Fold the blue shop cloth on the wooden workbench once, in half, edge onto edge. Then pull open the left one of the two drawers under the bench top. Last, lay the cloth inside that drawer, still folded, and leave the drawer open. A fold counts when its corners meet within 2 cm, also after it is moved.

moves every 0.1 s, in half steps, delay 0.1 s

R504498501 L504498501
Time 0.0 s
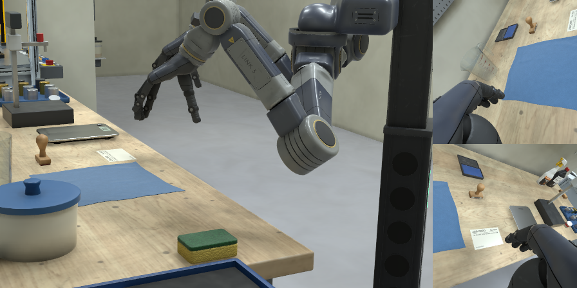C514 R475572702500600500405500531096t515488623i521606624m504606625r487607622l472604602e554574683 L478574608500600500595500469096t515512623i521394624m504394625r487393622l472396602e547581576

R504492501 L504492501
R502478501e500480500 L502478501e498480499
R502464501e500464500 L501462503e500466500
R503454503e500456500 L503454503e500458500
R505456504e500458500 L506456502e500460500
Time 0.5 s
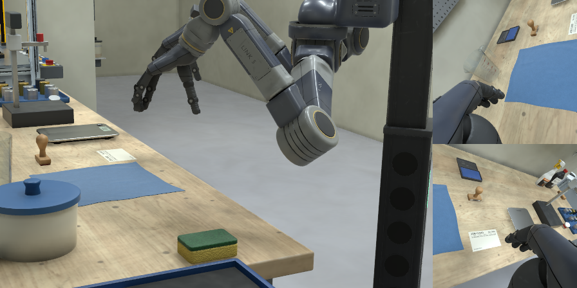C514 R475565702500600500405500531096t515488623i521606624m504606625r487607622l472604602e554567682 L478567608500600500595500469096t515512623i521394624m504394625r487393622l472396602e547574576

R504466501e502464501 L504466501e503466503
R502482501 L502482501
hold
hold
hold
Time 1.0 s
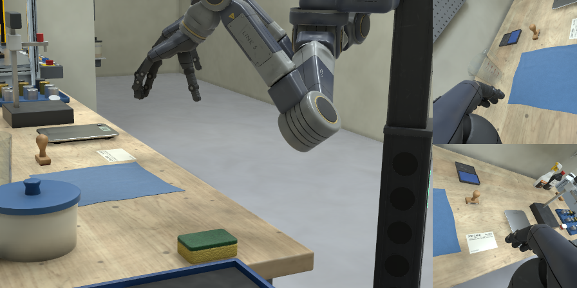C514 R475560702500600500405500531096t515488623i521606624m504606625r487607622l472604602e554562683 L478563608500600500595500469096t515512623i521394624m504394625r487393622l472396602e547569576

R504498501
hold
L506500502
L506506500501498498500
L507516498504496495500
L510526497505494493500
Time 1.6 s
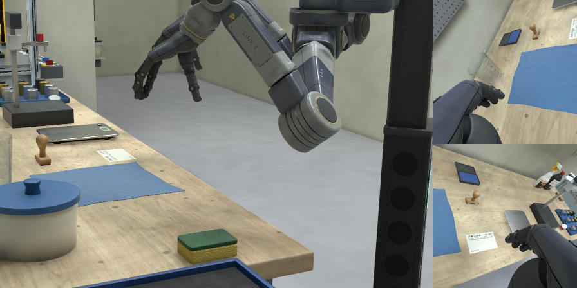C514 R475560702500600500405500531096t515488623i521606624m504606625r487607622l472604602e554562682 L478564608501600501595499470096t515512623i521394624m504394625r487393622l472396602e548570576

L514534497507490492500
L518544496509488488500e530524511
L524552498512488485500e533526514
L527560501514486484500e537534520
L530566506517484483500e540538525
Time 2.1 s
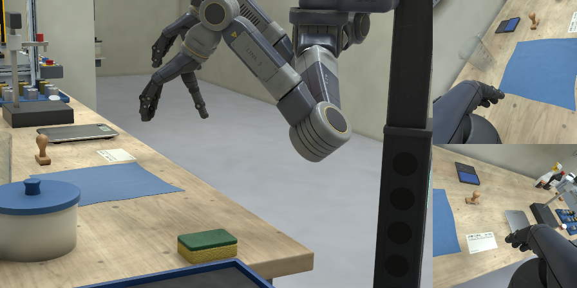C514 R475560702500600500405500531096t515488623i521606624m504606625r487607622l472604602e554562682 L484578608513598512597489480096t515512623i521394624m504394625r487393622l472396602e556578580

L532572512518484481500e542542530
L536574519520482480500e544544537
L539576529522482480500e544546543
L538574541524482481500e543548552
L537570551526482482500e538548558
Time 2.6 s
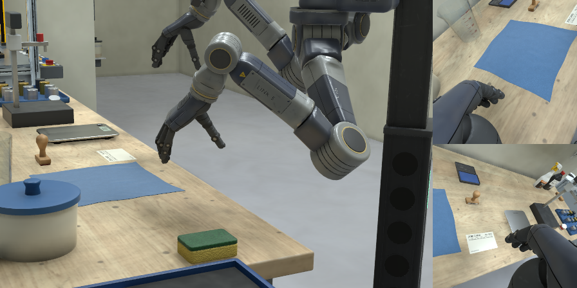C514 R475560702500600500405500531096t515488623i521606624m504606625r487607622l472604602e554562683 L492597614526591533597476492096t515512623i521394624m504394625r487393622l472396602e568591592

L533564563528484482500e536546566
L528556576530484483500e529546574
L520546586531484486500e521544582
L511534593530486487500
L501522598529486489500
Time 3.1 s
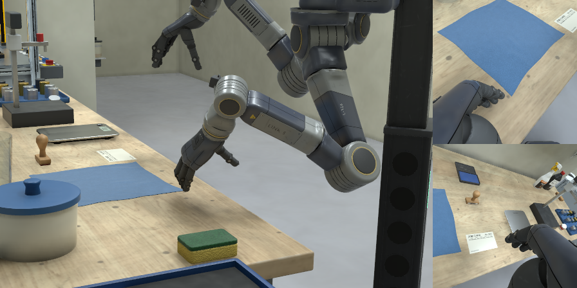C514 R475560702500600500405500531096t515488623i521606624m504606625r487607622l472604602e554562683 L499613637531571563592461498096t515512623i521394624m504394625r487393622l472396602e575603613

L493510595525488494500e495530590
L485504588520492497500e487526584
L481502576513494498500r497497500e480520574
L478502560504496501500e478514560
L477502545497498503500r496496499e476510549
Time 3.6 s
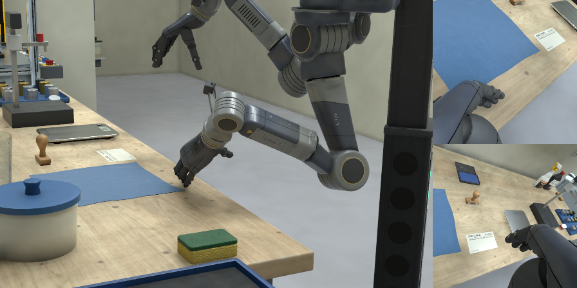C514 R475560702500600500405500531096t515488623i521606624m504606625r487607622l472604602e554562683 L494613659526560576592461499096t515512623i521394624m504394625r489395622l472396602e572610634

L480504533490500503500e475506540
L480506520485500505500r497496499e478504532
L479508512481500506500r497495499e478504526
L477508505478500507500e476504519
L477506498476500508500r497494498
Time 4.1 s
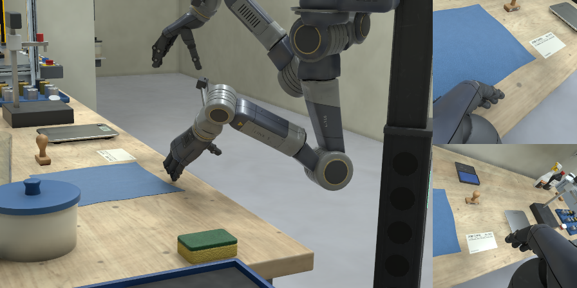C514 R475560702500600500405500531096t515488623i521606624m504606625r487607622l472604602e554562682 L487614665522570568594466504096t515512623i521394624m504394625r488395622l472396602e565611643

L477502492474500508500
L474498489474498508500
L474492484475498510500r501500500e476500502
L475488480474498512500r502503501e477500492
L473486473469496514500r502503501e476500491
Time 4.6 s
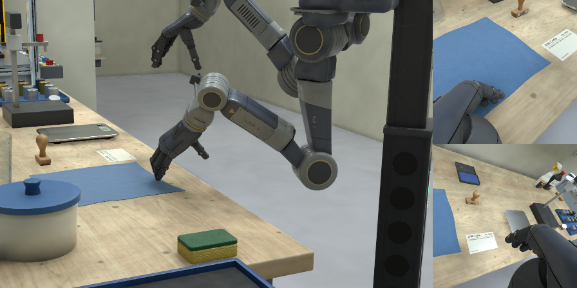C514 R475560702500600500405500531096t515488623i521606624m504606625r487607622l472604602e554562682 L479614660514586549597477513096t515512623i521394624m504394625r486391621l472396602e558611644

L474484472470498513500e473500492
L477482475474498512500e476498491
L480482474475496510500e478498490
L482482472475496510500e481498489
L485482471478496509500e481498487
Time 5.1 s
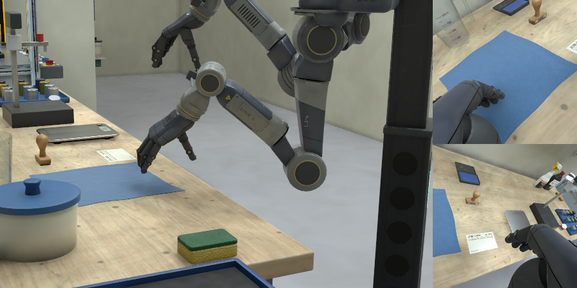C514 R475560702500600500405500531096t515488623i521606624m504606625r487607622l472604602e554562682 L472610652504596527598490520096t515512623i521394624m504394625r487393621l472396602e552611642

L487480472478496509500e483498488
L489482473480496508500e485498488
L490484475483498507500e488498487
L493484478483498507500e490498488
L496486482485498505500e491498488
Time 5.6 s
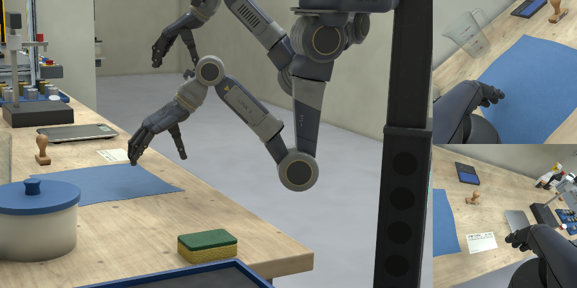C514 R475560702500600500405500531096t515488623i521606624m504606625r487607622l472604602e554562682 L468605643496600507597502524096t515512623i521394624m504394625r487393621l472396602e549610638

L497488486488498504500e493500491
L498490489490498503500e494498494
L499492491492498504500e496500494
Le498500495
L503498499
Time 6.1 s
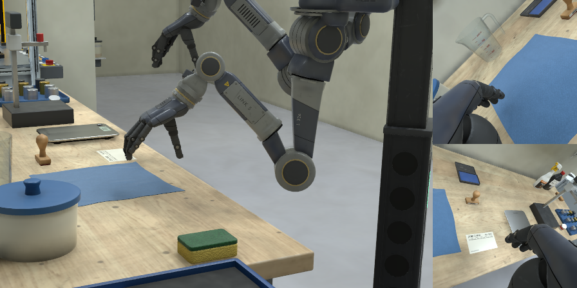C514 R475560702500600500405500531096t515488623i521606624m504606625r487607622l472604602e554562682 L466603639493600499597507525096t515512623i521394624m504394625r487393621l472396602e547610636

hold
hold
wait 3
L506498502
hold
hold
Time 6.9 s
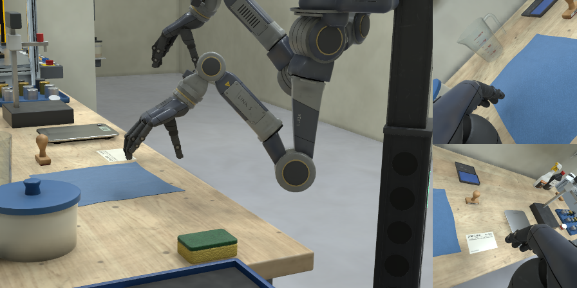C514 R475560702500600500405500531096t515488623i521606624m504606625r487607622l472604602e554562682 L467603639493600499597507525096t515512623i521394624m504394625r487393621l472396602e548610636

hold
Re492508510
Re480526527
Re469532538
Re467532544
Re467528545
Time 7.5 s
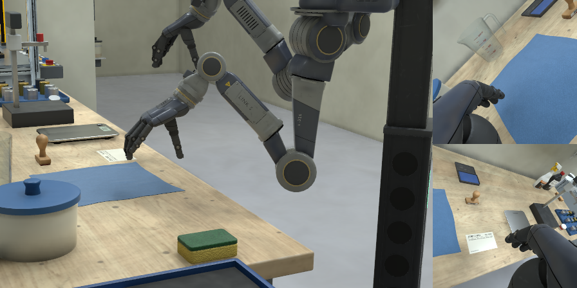C514 R475560702500600500405500531096t515488623i521606624m504606625r487607622l472604602e548568690 L467603639493600499597507525096t515512623i521394624m504394625r487393621l472396602e548610636

Re469524546
Re472518541
hold
hold
hold
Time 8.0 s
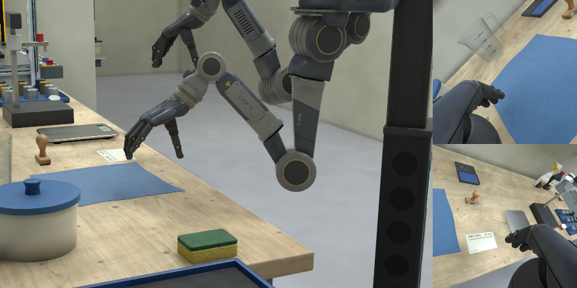C514 R475560702500600500405500531096t515488623i521606624m504606625r487607622l472604602e543572697 L467603639493600499597507525096t515512623i521394624m504394625r487393621l472396602e548610636

R492510497499492502500t500505501i500495501m500494500r500494500l500496502 L502500501t500495501i500505501m500506500r500507500l500504502
R479522493499484502500t500512501i500488501m500488500r500488500l500491505e509504493 L502502501t500489501i500512501m500512500r500513500l500509505
R464536487499476502500i500487501m500488500r500488500l500492504e510508495 L501506503498500499500t500487501i500513501m500512500r500513500
R454544481499470504500t500513500i500488500m500488500r500488500l500494503e504514508 L502508501t500487500i500512500m500512500r500512500l500506503
R450552480499468504500t500512500i500489500m500488500r500488500l501492503e498518516 L504510501t500488500i500511500m500512500r500513500l501508503
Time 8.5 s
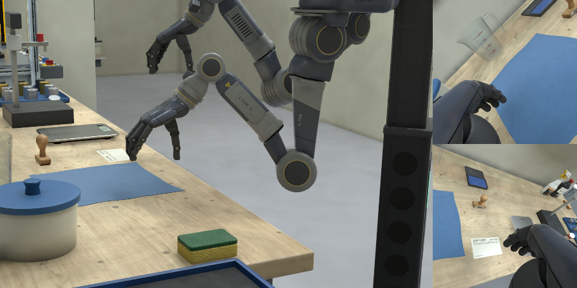C514 R469566699499600500402499518080t515499624i521593626m504595625r488595622l472596606e544574697 L467604639494600498597507525079t515500624i521407626m504405625r487406621l472404607e549610637

R450552480501466504500t500513500i500489500m500488500r500488500l501492503e498516518 L504510501t500487500i500511500m500512500r500513500l501510502
R451552482501466504500t500513500i500489500m500488500r500488500l501490502e493516525 L502510501t500486500i500511500m500512500r500512500l501510502
R453554483499466504500t500502500i500500499m500499500r500495500l500491500e489516530 L502510501t500498500i500500499m500501500r500504500l500508500
R457558484499466504500t500508500i500497500m500498500r500495500l500491500 L504510501t500492500i500503500m500502500r500504500l500507500
R459560483499468504500t500502500i500495500m500495500r500496500l499498499 L504512501t500498500i500505500m500505500r500503500l500504500
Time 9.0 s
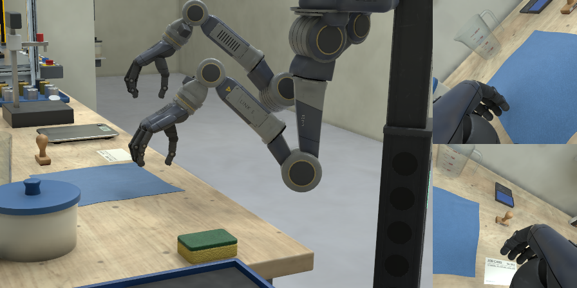C514 R455581694497600499401497486052t515514624i521581625m504581625r488579622l473582609e542578704 L467607639494600498597507525052t515486624i521419625m504419625r487421621l473417609e552611638

R459570483499472504500t500503500i500495500m500495500l500496500 L502516501i500505500m500505500l500504500
R459580483499476504500t500502500i500496500m500495500 L502518501t500499500i500504500m500505500
R462586486499478504500t500508499i500497500m500499500 L502520501t500492499i500503500m500501500
R468588488499480504500t500501500i500499500m500499500 L504520501t500499500i500501500m500501500
R474578491499482504500 L504516501
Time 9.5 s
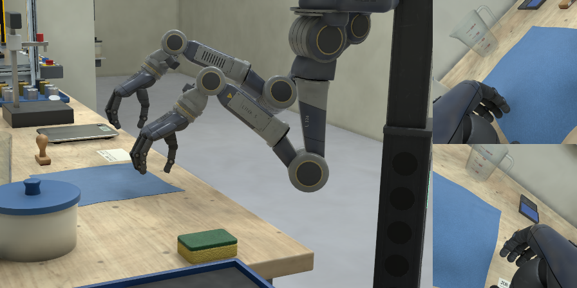C514 R443602689495600497407495463039t515521624i521575625m504576625r488576622l473578609e540581710 L467613639494600498597507525039t515479624i521425625m504424625r487424621l473422609e557611640

R479564493499486504500 L502514501
R485546495499488502500 L502510501
R491532497499492502500 L502506501
R496514499499496502500 L504502501
L504500501
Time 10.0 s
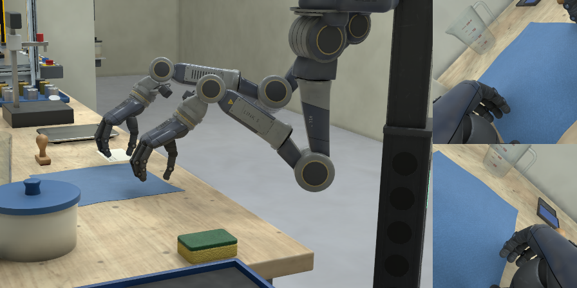C514 R438616687494600496412493452042t515519624i521575625m504576625r488576622l473577609e538581713 L467616639494600498597507525041t515481624i521425625m504425625r487424621l473422609e559611641

R504498501
hold
hold
hold
R503496503
hold
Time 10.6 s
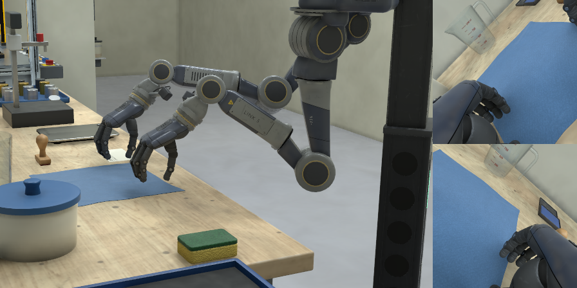C514 R438616687494600496412493452042t515519624i521575625m504576625r488576622l473577609e539581713 L467616639494600498597507525041t515481624i521425625m504425625r487424621l473422609e559611641

hold
hold
R508510501 L508510503
R512522502502500501500 L512520502499498502500
R512524502 L510524502
R508520503 L506520502
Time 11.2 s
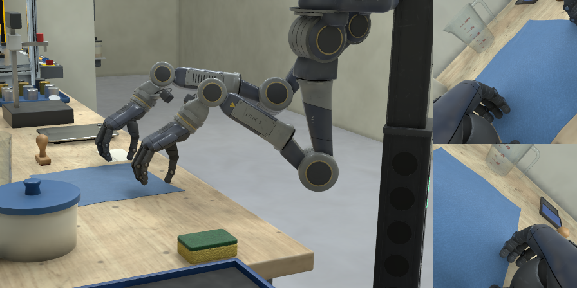C514 R440619687494600497412493452042t515519624i521575625m504576625r488576622l473577609e540583713 L468619639493600498596507526041t515481624i521425625m504425625r487424621l473422609e564611643

L504512501
R502504501
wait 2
Lt500501500
hold
R504500501
R509502503 L508500503
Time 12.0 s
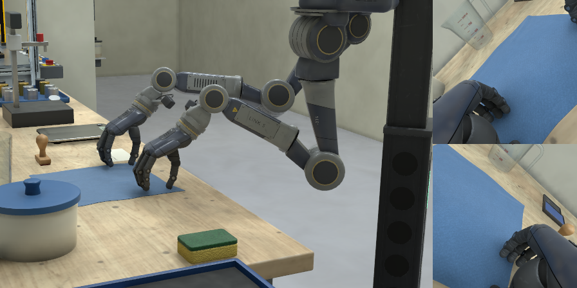C514 R440621687494600497412493452042t515518624i521575625m504576625r488576622l473577609e541584713 L468621639493600498596507526041t515481624i521425625m504425625r487424621l473422609e565611643

R518502504 L514500503
R527502508 L520500503t499502500
R537502509 L526500503
R547502511 L534500506
R553502513 L538500507
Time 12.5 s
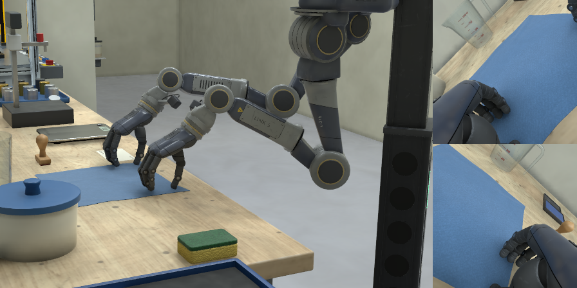C514 R446621689494600497412493452040t515520624i521575625m504576625r488576622l473577609e547590713 L473621640493600498596507526041t515481624i521425625m504425625r487424621l473422609e571610646

R555502513 L540500508
R552502515t500497500 L538502505
R545502512 L532502505
R533502508t500497501 L524502504t500502501
R519502505t500497501
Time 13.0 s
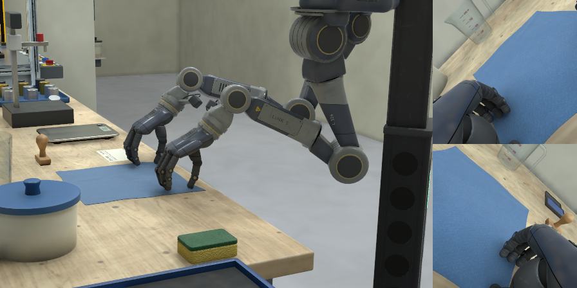C514 R458621692493600497412493452041t515519624i521575625m504576625r488576622l473577609e556597715 L482621642493600498596508526041t515481624i521425625m504425625r487424621l473422609e581607650

Lt500503501
L502502501
Lt500504500
R502500501t501497500 L502500501
R502488501 L500486500t501505500
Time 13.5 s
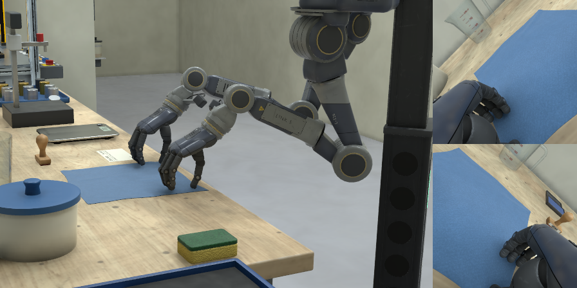C514 R460621692494600497412493452041t515519625i521575625m504576625r488576622l473577609e557597716 L483621642493600498596507526040t515480624i521425625m504425625r487424621l473422609e581607650

R496474499t501497500 L494472498
R475468493500502500500t500499500 L478468490501496498500t501500500
R454476486501504496500t499502500 L458474481501492496500t500498500
R439488480502506494500 L442488473502490494500
R434498476502506494500 L436498471502488494500
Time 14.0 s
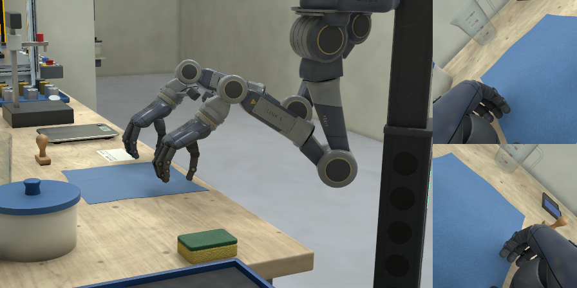C514 R453616690496600498411495454043t515517625i521575625m504576625r488576622l473577609e547589713 L476615639495600498595505529043t516483624i521425625m504425625r487424621l473422609e564611643

R433504478502506494500t500501500 L436504471504486495500
R435504479503506497500 L440504472504486495500
R449502484503504499500 L451502476501488496500
R465500490501504498500 L466500483501492498500
R483500494 L486500493
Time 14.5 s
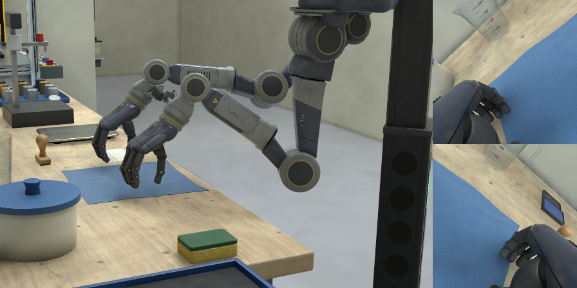C514 R436617684501600500409501458042t515518625i521575625m504576625r488576622l473577609e533573713 L460617631501600501591499540043t515482624i521425625m504425625r487424621l473422609e547610636

L498498499
hold
hold
hold
hold
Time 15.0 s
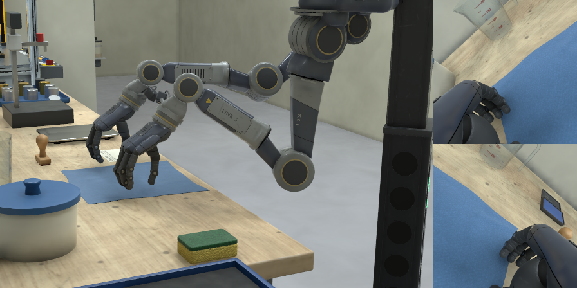C514 R434617683501600500409501459042t515518625i521575625m504576625r488576622l473577609e532572713 L459617630500600501591499541043t515482624i521425625m504425625r487424621l473422609e546610636

R509508503500498500500 L509510505498498499500
R513514505 L514518507
R513516505 L512520507
R508514503 L508518503500500500500
R504510501
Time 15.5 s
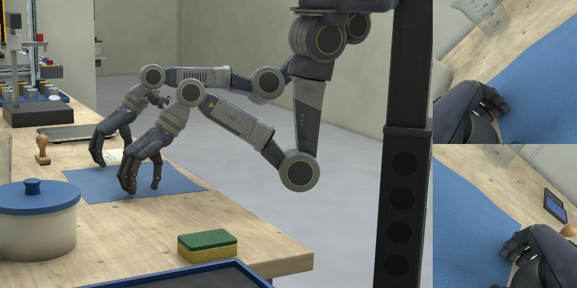C514 R436621684501600500409501458042t515518625i521575625m504576625r488576622l473577609e534575713 L461621631501600500591499542043t515482624i521425625m504425625r487424621l473422609e551611638

L502502501
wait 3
R504500501 L502502501
R504502501 L502504501
R504504501 L504504501
L504506501
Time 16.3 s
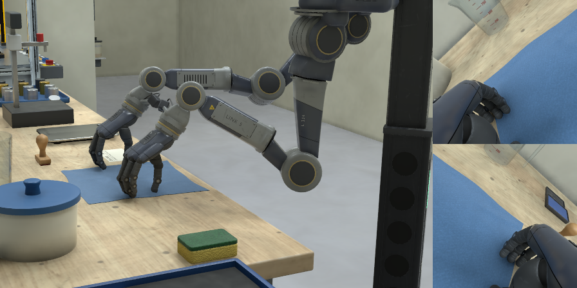C514 R436622684501600500409501458042t515518625i521575625m504575625r488576622l473577609e534575713 L460622631501600500591499542042t515482624i521425625m504425625r487424621l473422609e551611638

hold
hold
Rt500505500i500495500m500495500r500495500l500495500 Lt499495500i500504500m500504500r500505500l500505500
R504506501
Rt500505500r500495500 Li500504500m500504500r500505500l500505500
R504506501t500505500i500495500m500496500r500495500l500495500 L504508501t500495500i500504500m500504500r500505500l500505500
